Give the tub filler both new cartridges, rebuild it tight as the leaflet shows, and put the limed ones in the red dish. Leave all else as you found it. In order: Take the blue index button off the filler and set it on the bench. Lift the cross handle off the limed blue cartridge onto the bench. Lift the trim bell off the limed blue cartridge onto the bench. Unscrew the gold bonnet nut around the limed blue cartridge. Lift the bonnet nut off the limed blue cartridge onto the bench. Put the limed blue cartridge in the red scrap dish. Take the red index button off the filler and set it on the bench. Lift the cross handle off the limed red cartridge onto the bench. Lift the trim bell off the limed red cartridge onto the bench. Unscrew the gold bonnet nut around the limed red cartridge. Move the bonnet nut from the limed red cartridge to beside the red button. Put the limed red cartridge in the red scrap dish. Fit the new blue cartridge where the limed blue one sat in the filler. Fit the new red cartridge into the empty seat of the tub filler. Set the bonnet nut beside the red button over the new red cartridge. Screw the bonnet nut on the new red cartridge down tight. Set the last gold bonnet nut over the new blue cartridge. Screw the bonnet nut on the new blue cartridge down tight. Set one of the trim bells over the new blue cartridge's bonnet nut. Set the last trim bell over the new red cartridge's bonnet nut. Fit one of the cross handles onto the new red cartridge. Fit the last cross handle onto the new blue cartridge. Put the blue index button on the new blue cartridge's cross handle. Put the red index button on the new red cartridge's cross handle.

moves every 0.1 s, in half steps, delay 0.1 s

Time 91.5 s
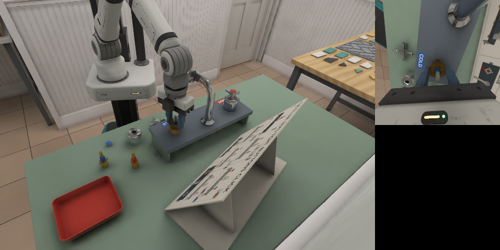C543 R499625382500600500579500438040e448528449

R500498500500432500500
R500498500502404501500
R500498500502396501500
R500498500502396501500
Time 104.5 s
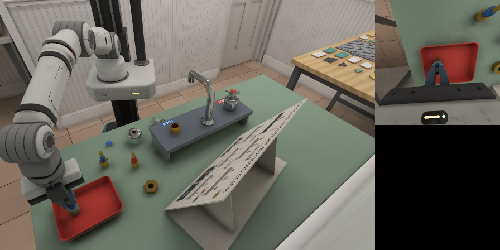C543 R433637315500600500583500556014e422566407

R500498500
hold
hold
hold
R500474500
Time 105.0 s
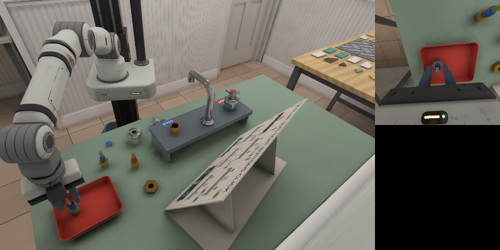C543 R433636315500600500583500556029e422566407

R501450502500500500513
R513438512
R530440526
R550440542
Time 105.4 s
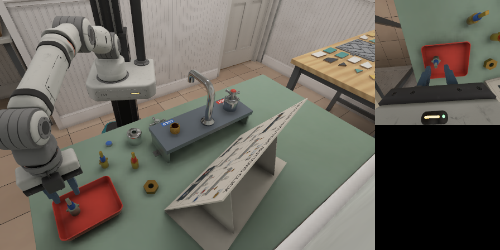C543 R435627317500600500583500556039e422563408

R565440555
R571442561
R575448563
R576452565
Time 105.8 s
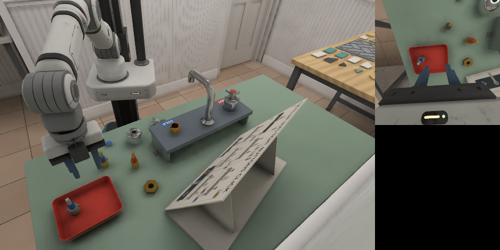C543 R449614329500600499583500556042e428549418

R576454565
R576454565
R578456566
R580460568
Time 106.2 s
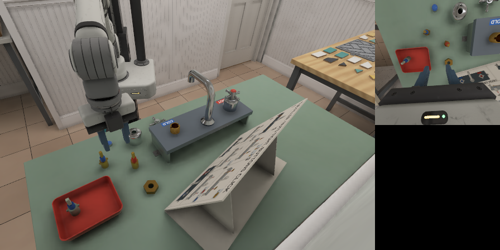C543 R465605343500600500583500556042e434538429

R580462568
R578462568
R580464568
R580466568
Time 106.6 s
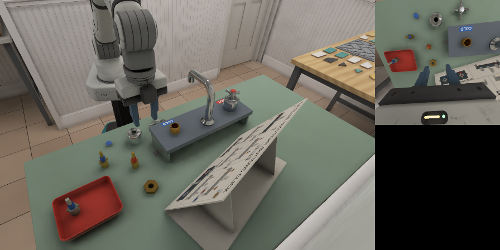C543 R480597355500600500583500556042e439531439

R582468567
R581470569
R581472569
R581474571
